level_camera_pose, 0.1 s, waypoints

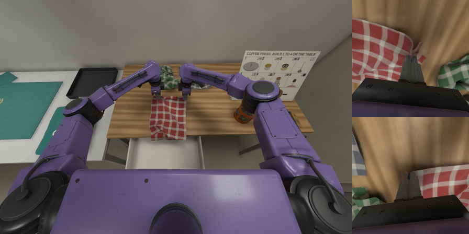R 60 621 477, 0 100 -1, 4 -1 -100, 4. L -111 598 463, 0 100 0, -4 0 100, 2. Base. Head 0 62. Camera 1522, 0 88 47, 100 0 0
R515655369500600499504499400004 L472649366500600500496500600002 B500500500 E500500

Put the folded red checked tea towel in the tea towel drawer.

R515661372499600500503500400004 L472652367500600500497500600000 E500499
